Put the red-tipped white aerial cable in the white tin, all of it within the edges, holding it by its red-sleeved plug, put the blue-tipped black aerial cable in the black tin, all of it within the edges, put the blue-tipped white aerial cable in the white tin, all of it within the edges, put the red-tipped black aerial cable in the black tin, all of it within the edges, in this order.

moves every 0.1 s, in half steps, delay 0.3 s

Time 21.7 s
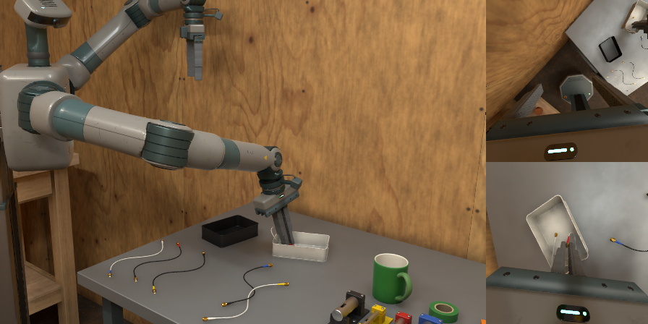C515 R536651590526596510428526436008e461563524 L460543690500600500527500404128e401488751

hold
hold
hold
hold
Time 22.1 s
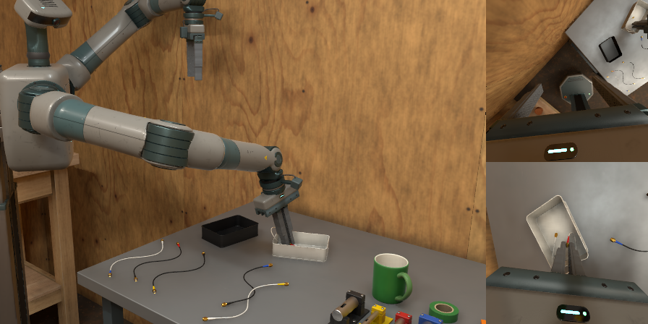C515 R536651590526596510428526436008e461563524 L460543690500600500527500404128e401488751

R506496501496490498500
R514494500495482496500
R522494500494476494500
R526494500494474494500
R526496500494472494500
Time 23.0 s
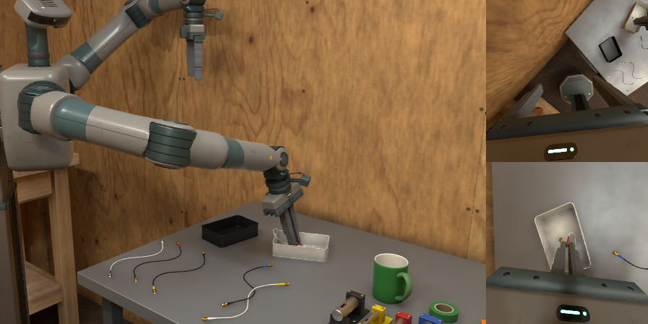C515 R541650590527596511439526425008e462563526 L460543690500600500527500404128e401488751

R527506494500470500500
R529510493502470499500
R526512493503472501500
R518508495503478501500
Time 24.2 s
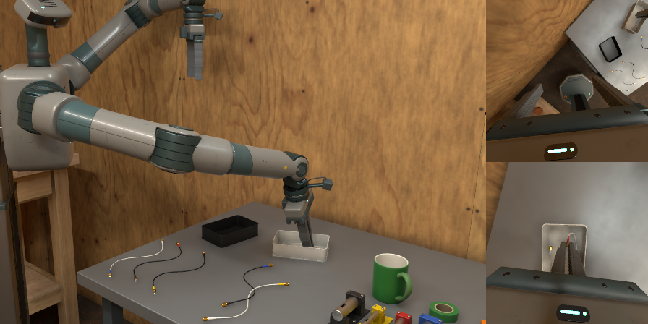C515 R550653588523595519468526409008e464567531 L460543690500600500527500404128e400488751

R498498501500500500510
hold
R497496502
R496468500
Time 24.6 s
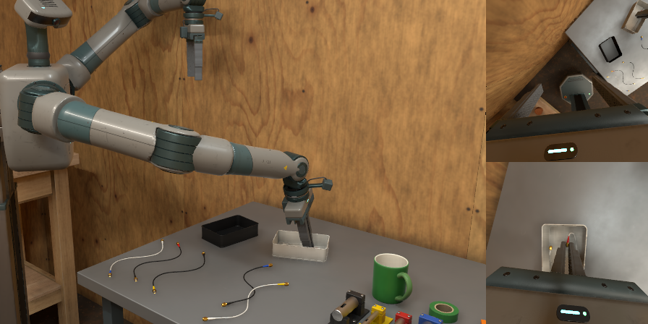C515 R550653588523595519468526409009e464567531 L460543690500600500527500404128e400488751

R496432500e502464496
R495392496498504501500
R491372494499508503500
R481392481502518506500
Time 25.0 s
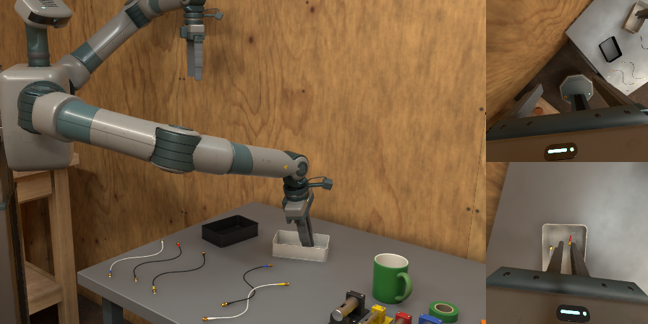C515 R550651588523595519468526409018e464567531 L460543690500600500527500404128e400488751

R469428467504530509500
R461468454505540511500
R458490449506546513500
R456500447506548513500
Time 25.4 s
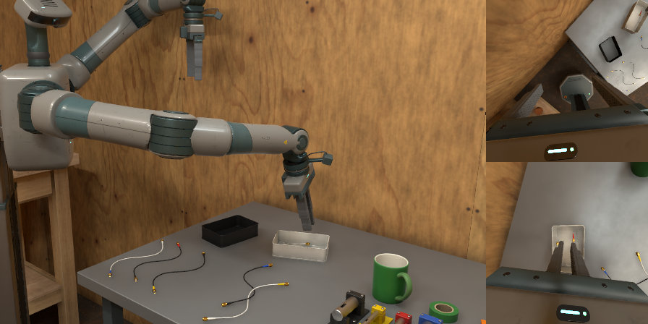C515 R549634586522596518462525411018e463558528 L460543690500600500527500404128e400488751

R456504447506548513500e477494465
R455504448506548513500
R455504448506548513500
R455506448506548513500
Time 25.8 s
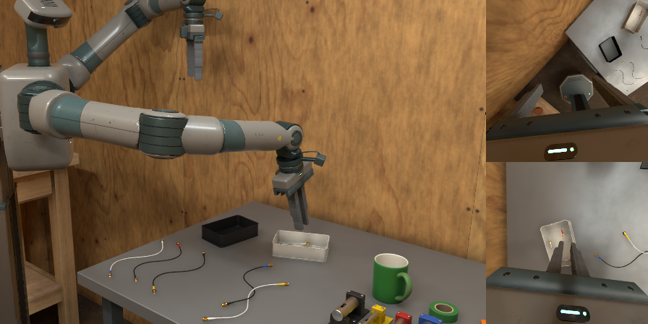C515 R543632578520597516440525424018e459556521 L460543690500600500527500404128e401488751

R455506446506548513500
R456506447505548511500
R456506447503548512500
R456506447503548512500
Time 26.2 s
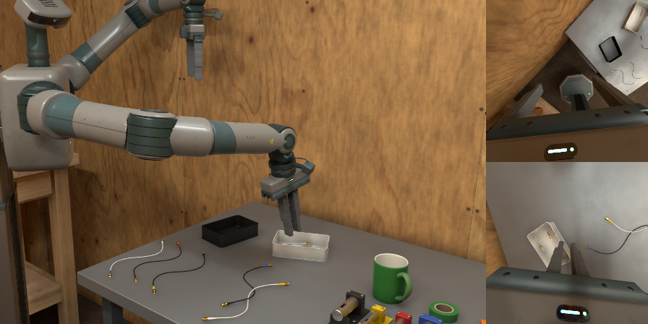C515 R537633570518597514423523441018e454555514 L460543690500600500527500404128e400488751

R455506448503548512500
R455506448502548511500
R455506448502548511503e472496471
R455506448502548511500
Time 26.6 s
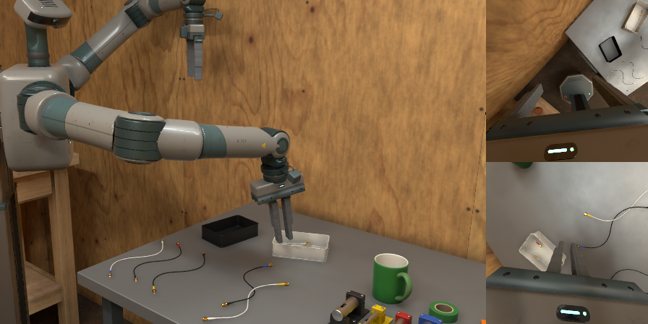C515 R530635560515598512407518467018e449555508 L460543690500600500527500404128e400488751

R456504447502550511500
R456506447501550509500
R456506447501550509500
R456506447501548509500
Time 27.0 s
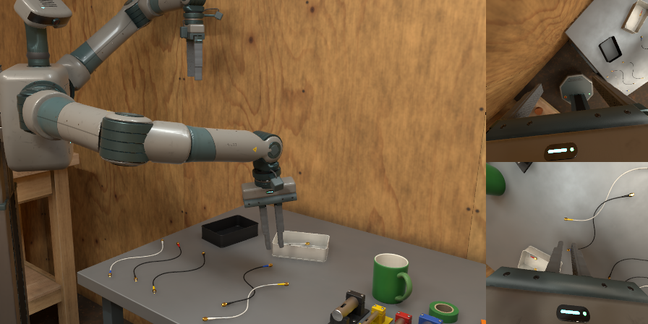C515 R524636553513599510401513490021e443555502 L460543690500600500527500404128e400488751

R455506448501548509500
R456504447501548509500
R455506448501550509500
R456506447500550507500
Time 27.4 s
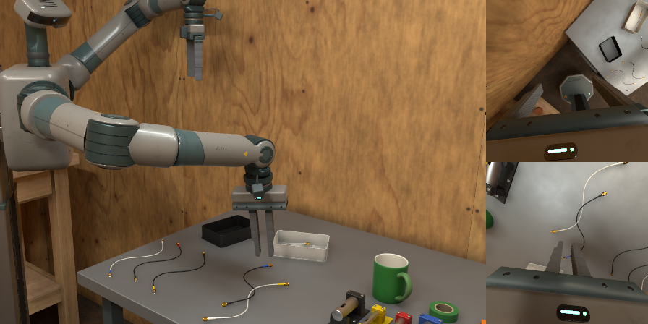C515 R516637543510599507403508521021e437555497 L460543690500600500527500404128e401488751

R455506448498550508500
R456504447498550508500
R456504447498548508500
R456506447497550507500
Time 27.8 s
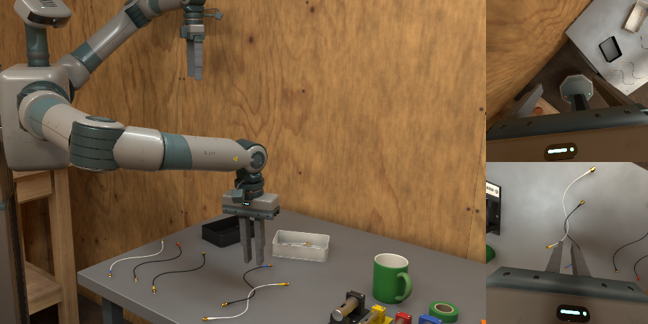C515 R510639535507600505412504547021e431556493 L460543690500600500527500404128e401488751

R456506447497550507500
R455506448497550507500
R455506448497548507500
R458506449496546505500
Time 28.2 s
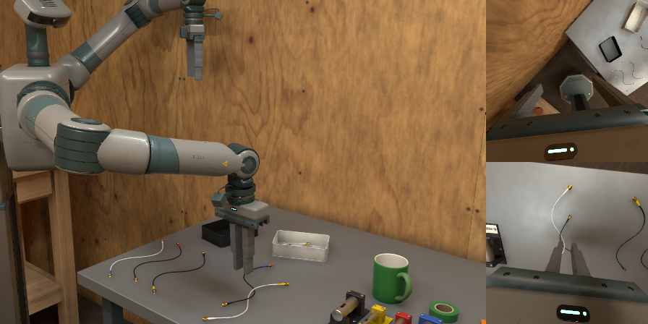C515 R503640526504600503428501569021e425556489 L460543690500600500527500404128e401488751

R462504456498542504500
R472502468498530504500
hold
hold
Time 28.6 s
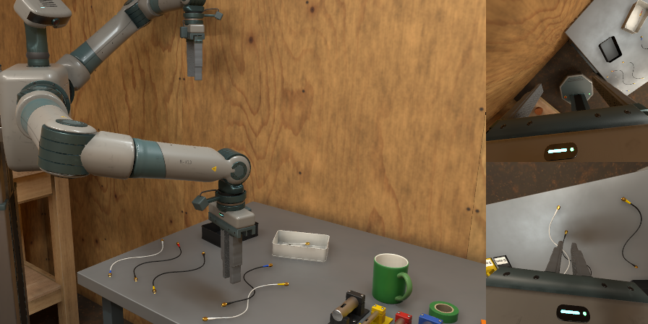C515 R497641517501600500449500586021e419556485 L460543690500600500527500404128e401488751

R497498499500502500500
hold
hold
R496516500
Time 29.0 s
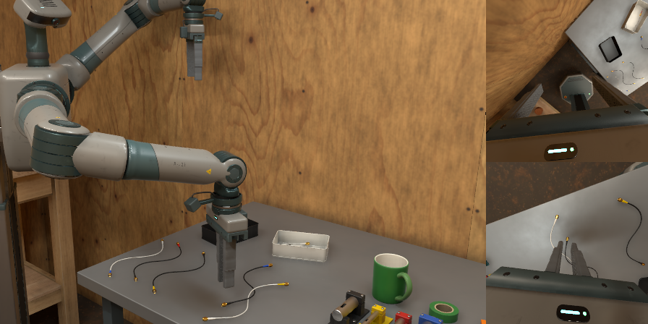C515 R494642514500600500458500591021e417556484 L460543690500600500527500404128e401488751

R497536502500502500500
R497556502
R497564502499504498500
R498558501e516506506
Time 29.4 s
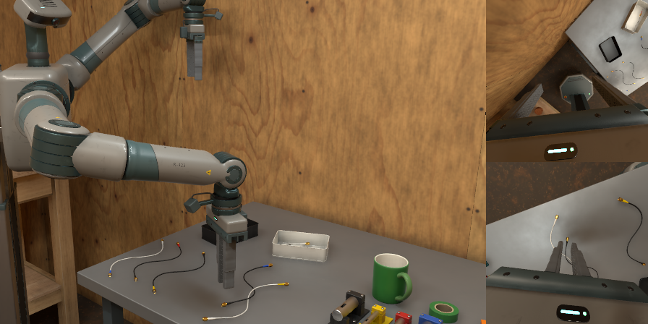C515 R494643514500600500458500591021e416556484 L460543690500600500527500404128e401488751

R497548499e514504507
R498528501
R497514502500500500500
hold
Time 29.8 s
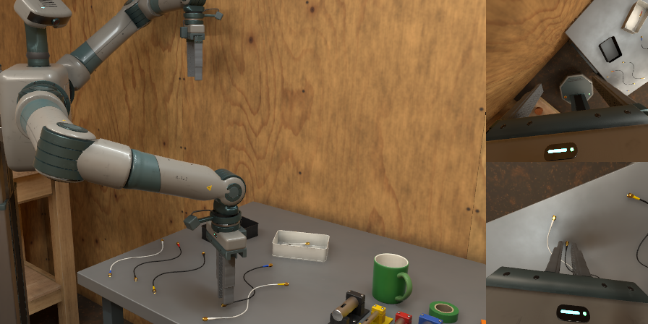C515 R494653514500600500460500591021e418558485 L460543690500600500527500404128e401488751

R498498501500500500479
hold
hold
hold
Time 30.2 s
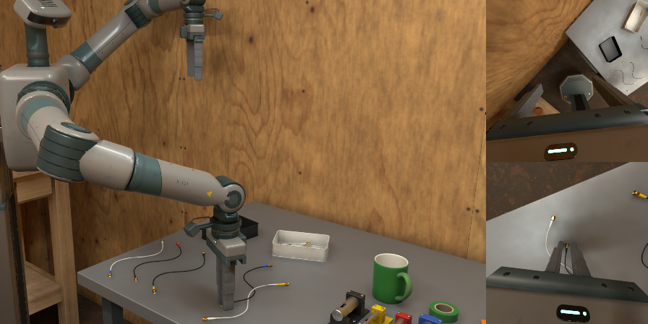C515 R494656514500600500460500592021e419558485 L460543690500600500527500404128e401488751

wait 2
R498492497
R500486488
R500478478500498500500
R502470470
R504460462500496500500
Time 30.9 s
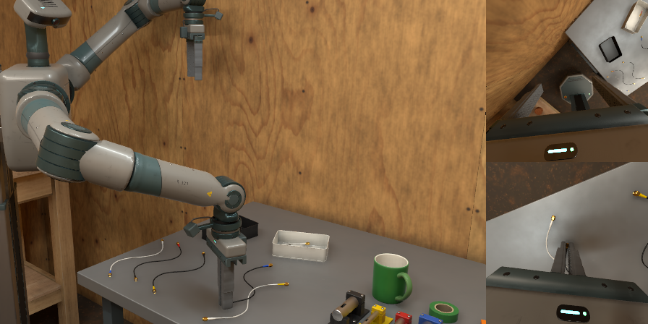C515 R494656514500600500460500592008e419558485 L460543690500600500527500404128e401488751

R506452453500496500500
R506444444500494500500
R509438437500494500500
R514432436500492500500
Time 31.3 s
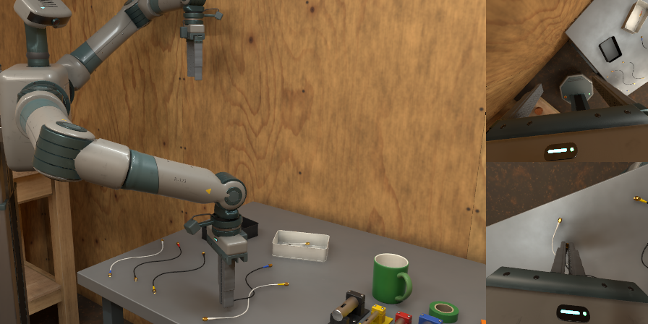C515 R495653511500600500459500591008e417557484 L460543690500600500527500404128e401488751

R520430442498492501500
R527428454497492499500
R534430468497492499500
R542432485499490498500
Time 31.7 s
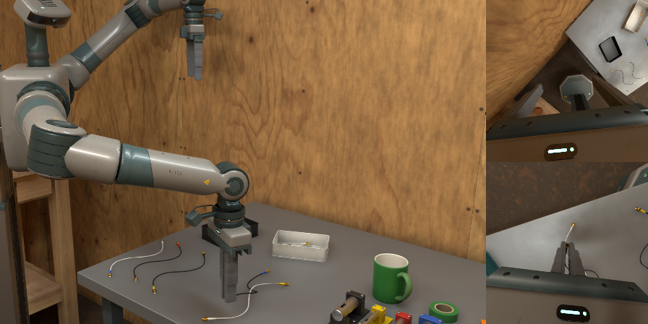C515 R496644502500600501456500590008e415556483 L460543690500600500527500404128e401488751

R548434500499490498500
R553434516499490498500
R553434527499490498500
R552432536499490498500e556476535
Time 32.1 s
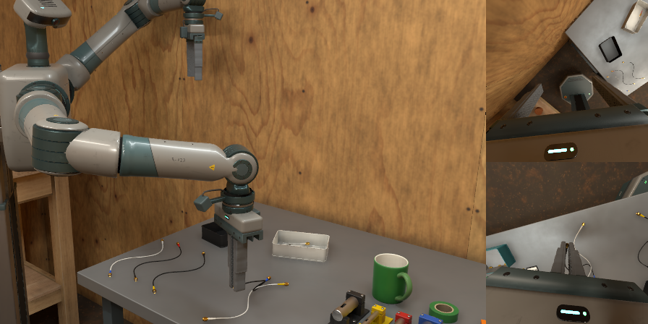C515 R502632494500600500451500587008e417555484 L460543690500600500527500404128e401488751

R547430539499488498500
R538424537499490498500
R530418535500490496500
R520412530500490496500
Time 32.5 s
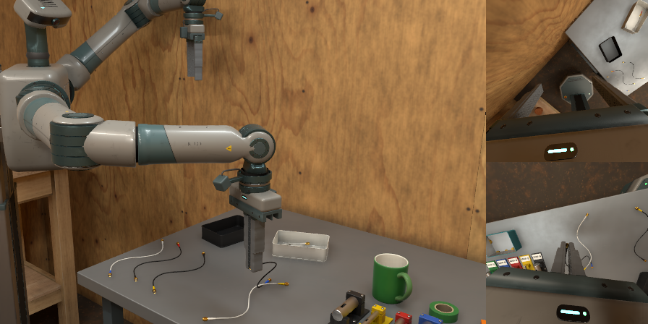C515 R510624496501600500447500585008e425553488 L460543690500600500527500404128e401488751

R511408524498490494500
R502402518498490494500
R497402514498492494500
R492406510500492496500
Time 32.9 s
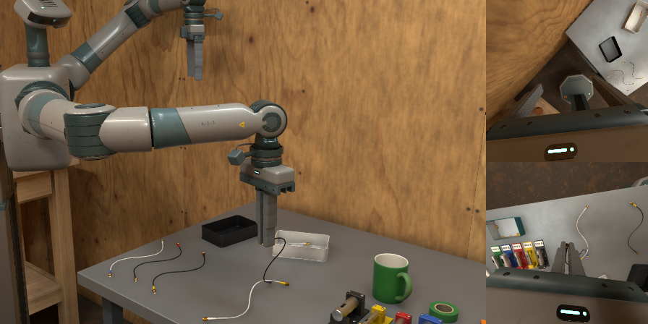C515 R517610503503600500442502581008e430549492 L460543690500600500527500404128e401488751

R491414508500494496500
R492426505500494496500
R492438503
R492452503501496497500
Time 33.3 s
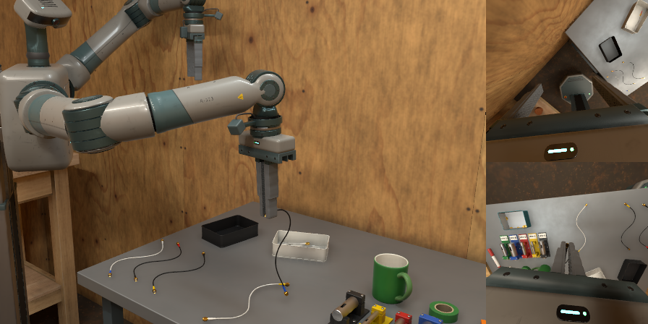C515 R517595505506600500438504578008e430545492 L460543690500600500527500404128e400488751

R495462503
R495476503
hold
hold
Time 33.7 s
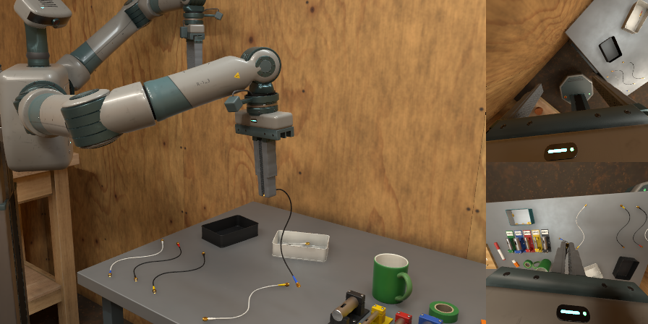C515 R516585505508600500436505576008e430543492 L460543690500600500527500404128e401488751

hold
hold
hold
hold
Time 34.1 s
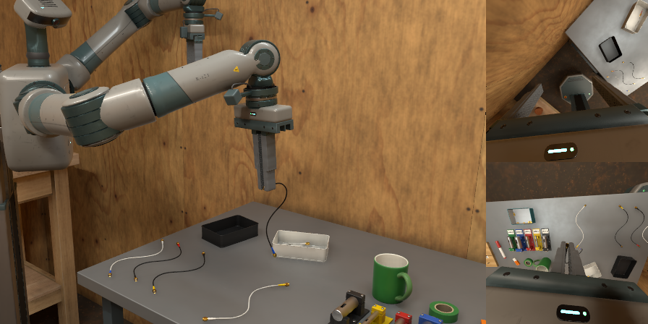C515 R516582506508600500435505576008e430542493 L460543690500600500527500404128e401488751

hold
hold
hold
hold
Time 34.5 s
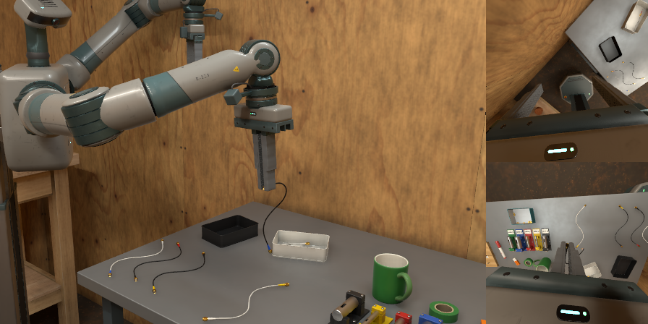C515 R516582506508600500435505576008e430542493 L460543690500600500527500404128e401488751

hold
hold
hold
hold
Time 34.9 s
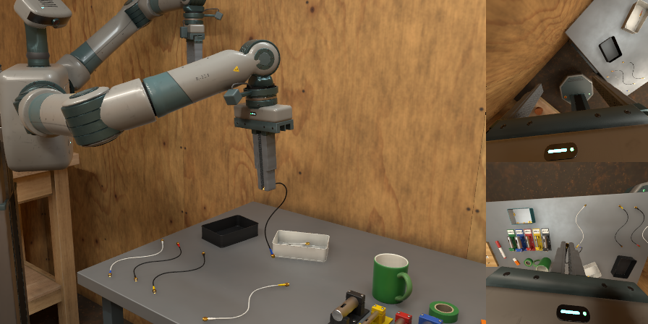C515 R516582506508600500435505576008e430542493 L460543690500600500527500404128e401488751

hold
hold
hold
hold
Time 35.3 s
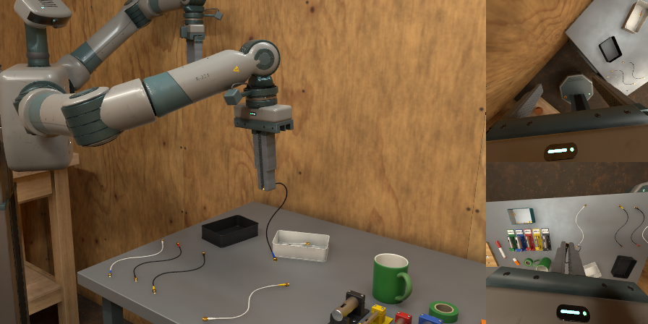C515 R516582506508600500435505576008e430542493 L460543690500600500527500404128e401488751

hold
hold
hold
hold
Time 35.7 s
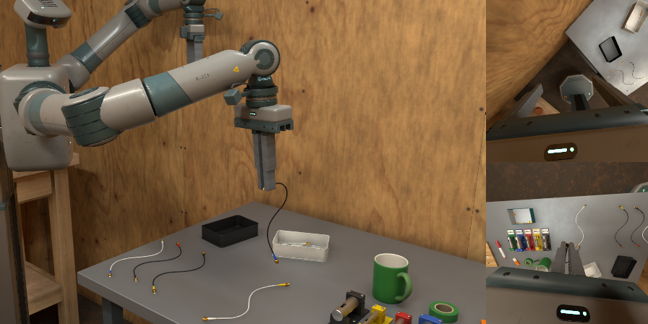C515 R516582506508600500435505576008e430542493 L460543690500600500527500404128e401488751

hold
hold
hold
hold
